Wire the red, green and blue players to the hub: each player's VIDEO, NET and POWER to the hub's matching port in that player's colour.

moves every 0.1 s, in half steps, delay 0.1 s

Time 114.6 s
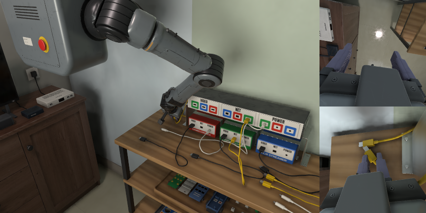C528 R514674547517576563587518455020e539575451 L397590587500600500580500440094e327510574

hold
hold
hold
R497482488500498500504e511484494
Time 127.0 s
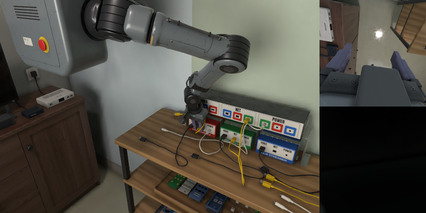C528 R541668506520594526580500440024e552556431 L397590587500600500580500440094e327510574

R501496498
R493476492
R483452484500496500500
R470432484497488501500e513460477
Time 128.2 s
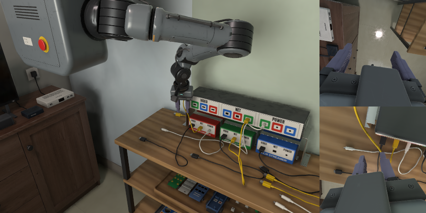C528 R521644510506597523598499480034e555546435 L397590587500600500580500440094e327510574

R464506545489466500500e487502578
R464506545490466498500
R464506545491466496500
R466506546493466497500
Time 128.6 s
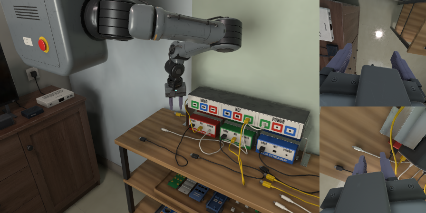C528 R513645520502599516600497506034e552546452 L397590587500600500580500440094e327510574

R466508546493466497500
R472510547491466496500
R478514549492464494500
R489520550492464494500
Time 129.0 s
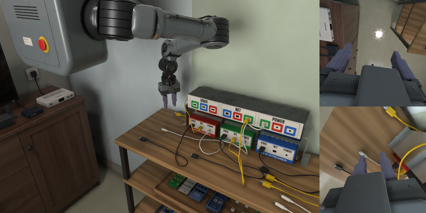C528 R506647530502600510594495532034e546547468 L397590587500600500580500440094e327510574

R498528552493466492500e458502564
R509534557495466491500e454504563
R516538558495466491500e453506556
R518540557495466491500
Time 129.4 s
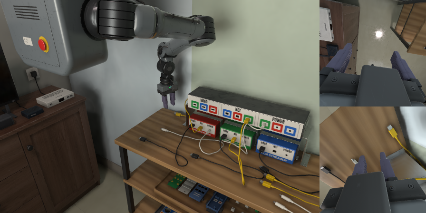C528 R507654542506600505582492557034e536548482 L397590587500600500580500440094e327510574

R518538557497466492500
R515530544499472493500
R510522531498482495500
R506512516499490497500
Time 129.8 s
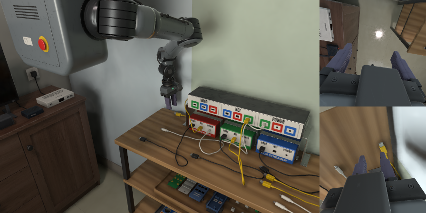C528 R510661553510599504567490574034e526551492 L397590587500600500580500440094e327510574

hold
hold
hold
R514512502503498493492
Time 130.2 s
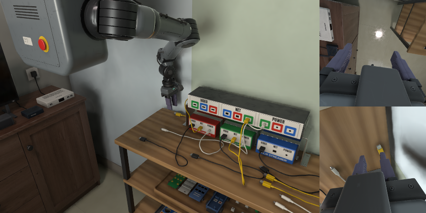C528 R511662554510599504564490576034e523551494 L397590587500600500580500440094e327510574

R531526505507496485500
R536534508508494482500
R535536509509494484500
R525536507507496490500
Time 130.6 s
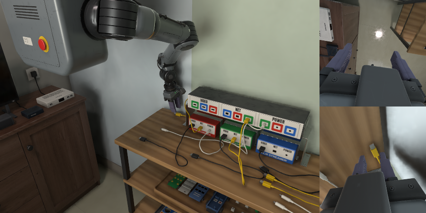C528 R517668556520597510560480577030e522554494 L397590587500600500580500440094e327510574

R514532504502500495492
R503526503500504500500
R497518501498506504500
R495518498496510505500
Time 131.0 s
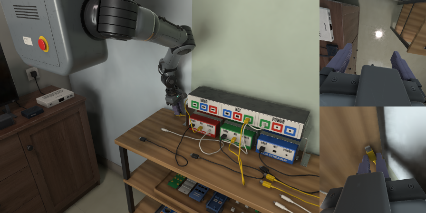C528 R520673556523597511560477577018e519558494 L397590587500600500580500440094e327510574

R492518494494514504500
R488518492495516506500
R486518492495516506500
R485520489494516508500
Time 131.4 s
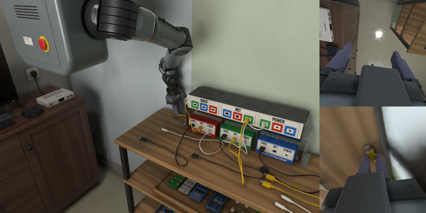C528 R519673556520598505568483571017e517559495 L397590587500600500580500440094e327510574

R482520487496514509500
R482520485496514509500
R480520486498514510500
R478520486498514510500
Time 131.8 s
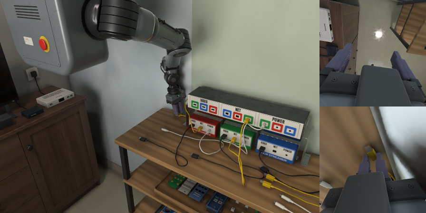C528 R519673555515599501577488563017e515561495 L397590587500600500580500440094e327510574

R476522485497514512500
R475522482497514512500
R473522481497514512500
R472522479498514514500
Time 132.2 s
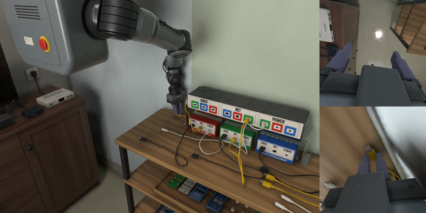C528 R518673555510600500584492554018e516562494 L397590587500600500580500440094e327510574

R472524479498514514500
R477520479499514513500
R476522476500514511500e512508488
R476522476502514510500
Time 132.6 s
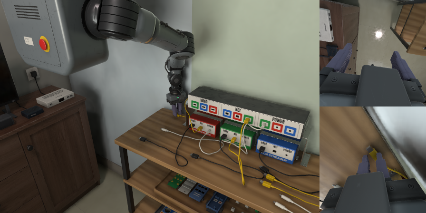C528 R517674554503600502589496545019e519563491 L397590588500600500580500440094e327510574

R477522474502514510500
R475522473504514511500
R477522474504514511500
R478520475507514510500
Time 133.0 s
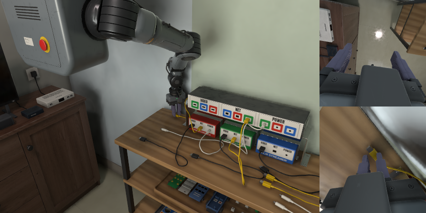C528 R516674553501600509594496535019e524563487 L397590588500600500580500440094e326510574

R481520478510514511500
R485520480510512511500
R486520483507510510500
R483520484503506508500
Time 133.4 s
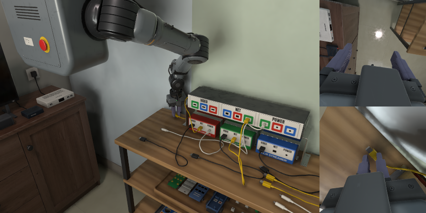C528 R515673552499598518597497526019e531564479 L397590587500600500580500440094e326510574

hold
hold
R487512490497500503500
R493502492499500502511
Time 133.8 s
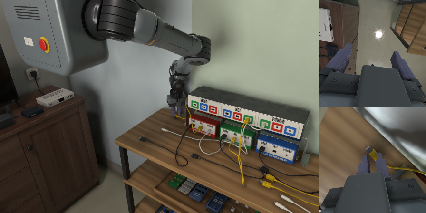C528 R515673552498598521597497524019e532564477 L397590587500600500580500440094e327510574

R497496497498498499500
R504490502496494498500
R505488509495488498500
R505494504491482496500
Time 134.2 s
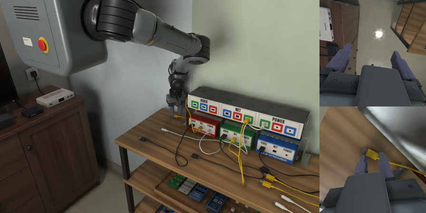C528 R515672552499598519596496527030e532564478 L397590587500600500580500440094e326510574

R502498501489480495500
R501498503489482495500
R502498501490482493500
R502498501490480493500
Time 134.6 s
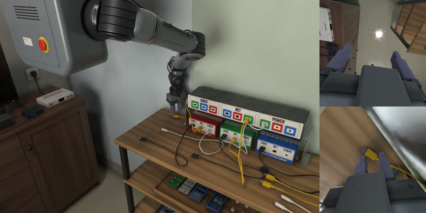C528 R516671552501599511591495541030e529562483 L397590587500600500580500440094e327510574

R502498501490480493500
R501498503490480493500
R501498503491480491500
R504498502491482491500
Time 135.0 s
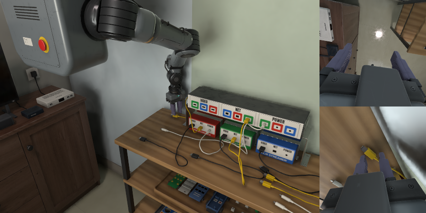C528 R516671553505600504583494555030e524560489 L397590587500600500580500440094e327510574

R504498502493484492500
R504498502494486493500
R502498501495492496500
hold
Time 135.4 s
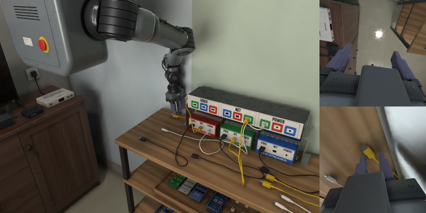C528 R517670553510599500576492565030e520559493 L397590587500600500580500440094e327510574

hold
hold
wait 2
R500502500
R499504497
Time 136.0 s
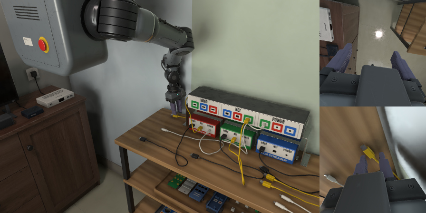C528 R517670553510599499576493565030e519559494 L397590587500600500580500440094e327510574

hold
R500500500
hold
hold
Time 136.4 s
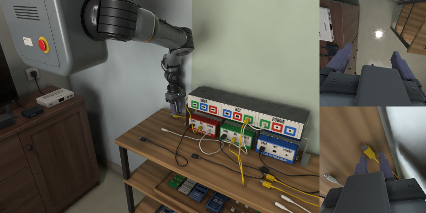C528 R517671553510599499576493565030e519559494 L397590587500600500580500440094e327510574

R498502499501496503505
R496506500499492506500
R497508501497492507500
R495508502498492505500
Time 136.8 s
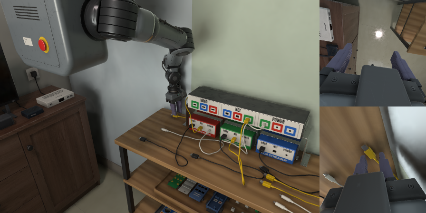C528 R516672553507600499574495568030e519559494 L397590587500600500580500440094e327510574

R496508500498492505500
R496512498498494505500
R497518501498496504500
R498522499
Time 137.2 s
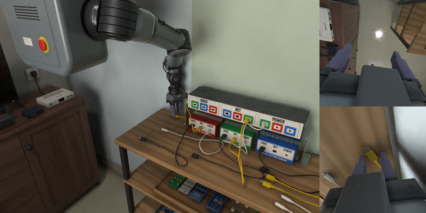C528 R516674553504600497570499571035e516561495 L397590587500600500580500440094e327510574

R498514499
hold
R502500501
hold
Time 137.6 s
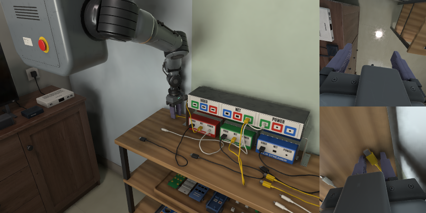C528 R515676553503600497570500572035e513563495 L397590587500600500580500440094e327510574

R500502500500500500465
hold
R500500500
hold
hold
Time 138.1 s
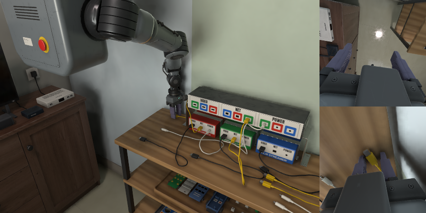C528 R515676553503600497570500572030e513563496 L397590587500600500580500440094e327510574

hold
R498496499
R496474500e521476498
R493446501500502500500e535458496
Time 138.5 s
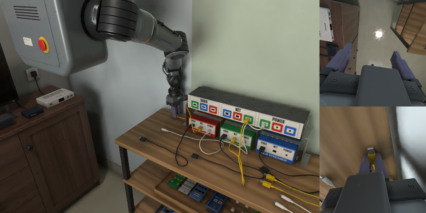C528 R515676553503600497570500572014e514563495 L397590587500600500580500440094e327510574

R488424501500508500500e544450489
R483412499501514503500e548448486
R478402495501522503500
R477398492501532503500
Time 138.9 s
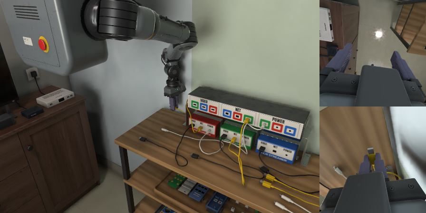C528 R513661553503600498574499568014e523552493 L397590587500600500580500440094e327510574

R476402489501536503500
R478406486501536503500
R481420478501536503500e531452479
R485436469501538503500e531442481
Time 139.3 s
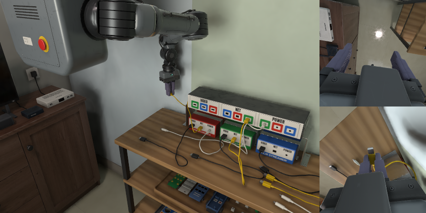C528 R508639551501600500588499547014e532543488 L397590587500600500580500440094e327510574

R490452458501538503500e530444476
R493466448499536502500e528454471
R496480441500536500500e530472463
R496490437500538500500e529494460
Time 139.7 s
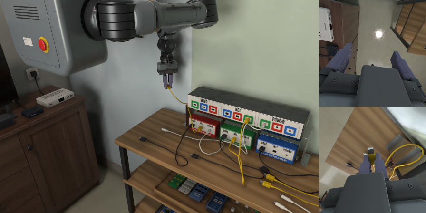C528 R505628542500600501598500521014e539531483 L397590587500600500580500440094e326510574

R497494433499538502500e529486460
R498494436499538502500e526480461
R499492434498536499500
R502490433498536499500
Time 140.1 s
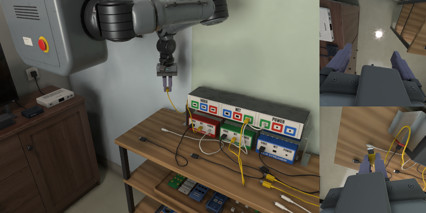C528 R505626528500600501600500492014e545528473 L397591587500600500580500440094e326510574

R511496428499538502500
R524498423499536502500
R545502419497532501500
R562506421497528501500e527494407
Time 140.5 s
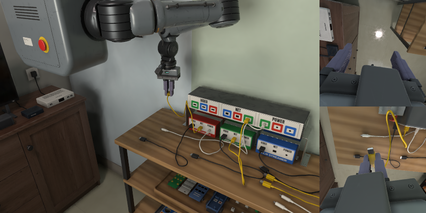C528 R507625512500600501594501465014e552529460 L397590587500600500580500440094e326510574

R575510426497520501500
R582512434497514501500
R586514440497510501500
R587514443498508499500
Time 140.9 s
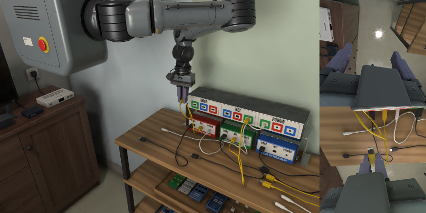C528 R523626496498600499587501450014e556529438 L397590587500600500580500440094e326510574

R587514443498508499500
R589514444497508501500e494496430
R589514444497508501500e493494442
R587516447497508501500e493502453
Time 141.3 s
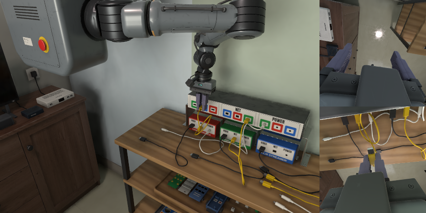C528 R542630483498600497583501445014e556529420 L397590587500600500580500440094e326510574

R583520456498506499500e493508466
R579522470498504499500e495510482
R569526487
R558530502500502500500
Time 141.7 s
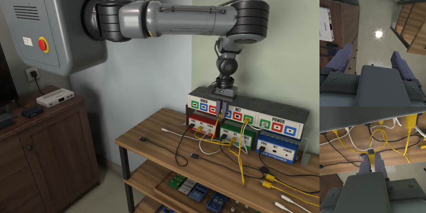C528 R561634473497600496580500441014e555530412 L397590587500600500580500440094e326510574

R545528512
R536524512
R520514509
hold
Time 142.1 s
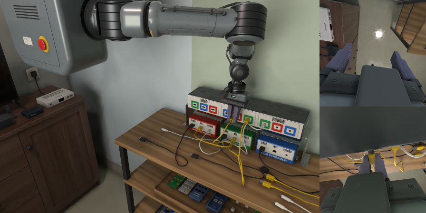C528 R571640475496600496580500440014e556532418 L397590587500600500580500440094e327510574

hold
hold
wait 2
R500498500
hold
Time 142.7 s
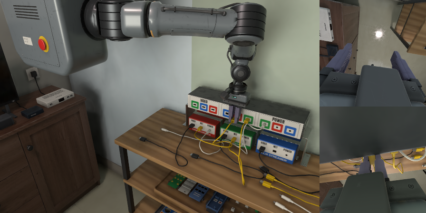C528 R572640475497600496580500440014e556533418 L397590587500600500580500440094e327510574

hold
hold
R502498505498500499500
R507498510497500501500
R509498513
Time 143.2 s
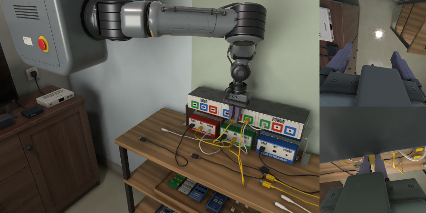C528 R572640476497600496580500440014e556533419 L397590587500600500580500440094e327510574

R509498513500500500500
R511498514501500498500
R516496518504500495500
R515496520
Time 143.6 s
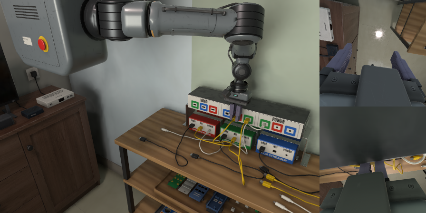C528 R574640478496600495580500440014e556533422 L397590587500600500580500440094e327510574

R516494523504500495500
R521494527506500496500
R522494530507500494500
hold
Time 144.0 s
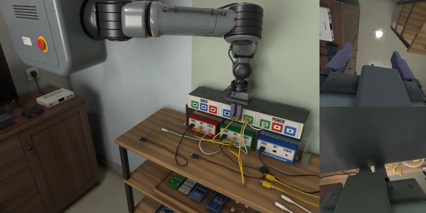C528 R575640480497600495580500440014e556533424 L396590587500600500580500440094e327510574

hold
R514494517503500497500
R508494510503500499500
R503496503500500500500
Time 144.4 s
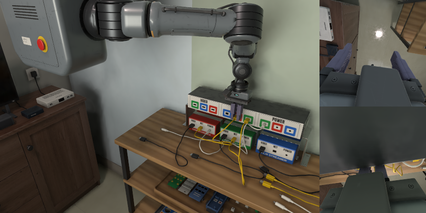C528 R575640480497600495580499440014e556533424 L396591586500600500580500440094e327510574

R498498499497500501500
R498498499
R498498499
hold
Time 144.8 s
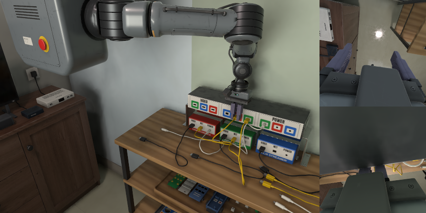C528 R575640480496600494580499440014e556533424 L397590587500600500580500440094e327510574

hold
R498498499500500500510
hold
hold
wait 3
